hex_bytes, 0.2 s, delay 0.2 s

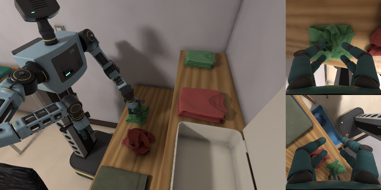R -333 695 486, -3 100 4, -70 -5 71, 33, tips 18 -24 131, 19 25 131, -19 24 131, -19 -24 131. L -85 824 752, 19 96 20, -23 24 -94, 36, tips 19 26 131, 19 -26 131, -19 -26 131, -19 26 131. Base. Camera 921, -3 67 74, 100 5 0

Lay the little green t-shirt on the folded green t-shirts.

800800800800800800B568008008008008008008008008008008008007F378381976D7FB7EEAC3800800800800800800800800800800800800800800800
